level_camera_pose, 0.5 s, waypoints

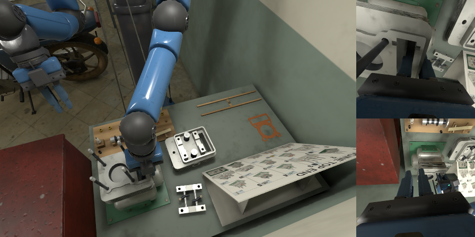R -321 410 309, 22 91 -36, 85 0 52, 17. L -93 570 170, -3 99 -13, 95 7 31, 20. Base. Camera 714, 0 84 54, 100 -1 0
R420603327522591464585500552017 L477642293497599487595507531020 B500500500

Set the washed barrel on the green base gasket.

R420602328522591464585500552017 L476643293497599486595507530030
